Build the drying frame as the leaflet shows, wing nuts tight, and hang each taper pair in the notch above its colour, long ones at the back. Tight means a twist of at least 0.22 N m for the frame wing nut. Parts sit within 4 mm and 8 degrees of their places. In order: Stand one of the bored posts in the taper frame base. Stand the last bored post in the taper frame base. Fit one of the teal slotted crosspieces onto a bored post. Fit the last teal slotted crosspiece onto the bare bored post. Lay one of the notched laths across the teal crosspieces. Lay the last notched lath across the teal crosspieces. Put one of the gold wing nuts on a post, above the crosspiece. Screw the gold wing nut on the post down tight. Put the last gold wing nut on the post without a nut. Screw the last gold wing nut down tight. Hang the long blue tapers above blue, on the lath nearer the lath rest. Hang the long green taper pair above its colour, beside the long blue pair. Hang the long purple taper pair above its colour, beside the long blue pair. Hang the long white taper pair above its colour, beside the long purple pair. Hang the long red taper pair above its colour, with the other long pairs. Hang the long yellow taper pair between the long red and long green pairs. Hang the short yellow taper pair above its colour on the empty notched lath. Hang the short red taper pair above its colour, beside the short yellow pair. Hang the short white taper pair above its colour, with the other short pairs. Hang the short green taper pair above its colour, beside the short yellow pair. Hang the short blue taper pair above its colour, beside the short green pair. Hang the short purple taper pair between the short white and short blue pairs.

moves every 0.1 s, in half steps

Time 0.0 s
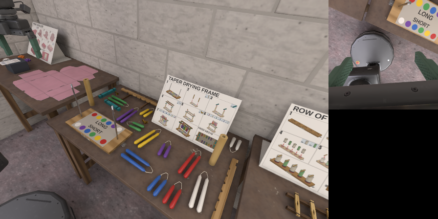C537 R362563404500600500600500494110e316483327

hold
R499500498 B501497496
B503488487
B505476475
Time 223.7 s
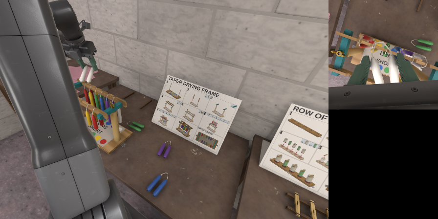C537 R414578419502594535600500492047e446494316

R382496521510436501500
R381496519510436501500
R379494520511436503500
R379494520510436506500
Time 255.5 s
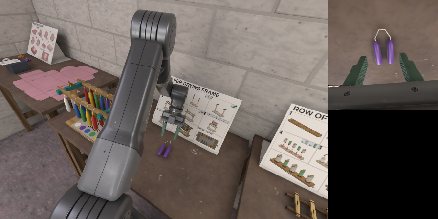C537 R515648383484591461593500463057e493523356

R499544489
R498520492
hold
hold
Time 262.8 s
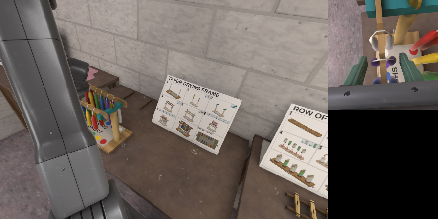C537 R395615403455584530554499584056e443498323

hold
hold
hold
hold
R499498498
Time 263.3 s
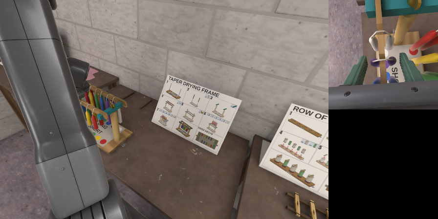C537 R395615403455584530554499584056e443498323

R497498499
hold
hold
hold
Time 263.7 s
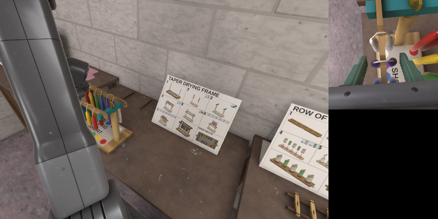C537 R395614403455584530554499584056e442498323

R502480499
R504458498
R507434496499500498500
R515420494498500496508
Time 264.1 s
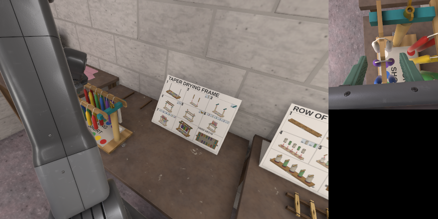C537 R396604403455584530554499584056e445495319

R536418487495500491500
R560424481491500487517
R576426477489500483500
R582426476488500482517
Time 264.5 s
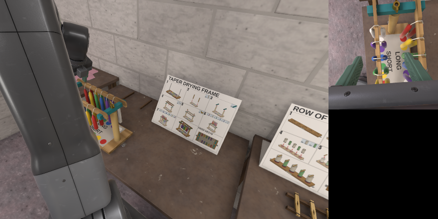C537 R409587399464590524554499584081e453489308

R586426474488500482500
R587426476488500482509
R586426474488500482500
R584428475488500482507
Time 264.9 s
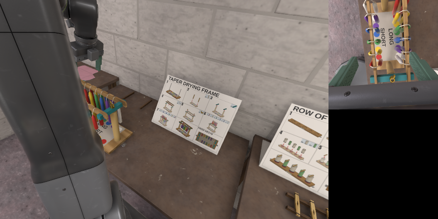C537 R426572394475595517554499584090e461486299

R578434476488500482500
R567442480490500485500
R549458485492500489500
R533472489493500492500
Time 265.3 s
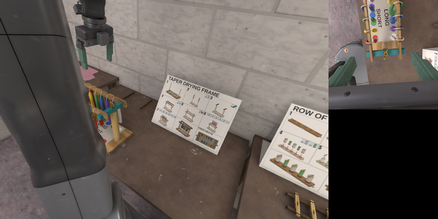C537 R441559390486599509554500584097e464485294

R518486495
R508496498499500498503
hold
R499500498
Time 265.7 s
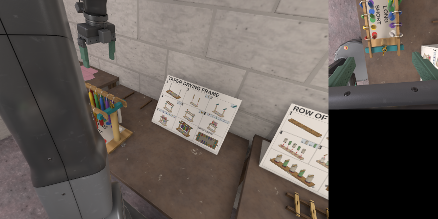C537 R442558389488599508554500584100e465484294

hold
hold
hold
hold
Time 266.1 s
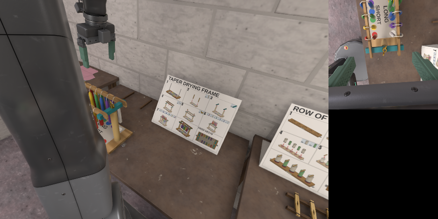C537 R442558389488599508554500584100e464484294

hold
hold
hold
hold
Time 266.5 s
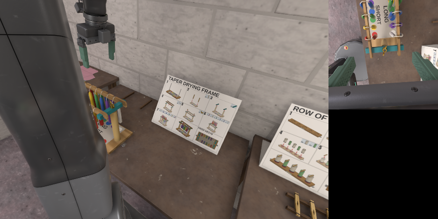C537 R442558389488599508554500584100e464484294

done
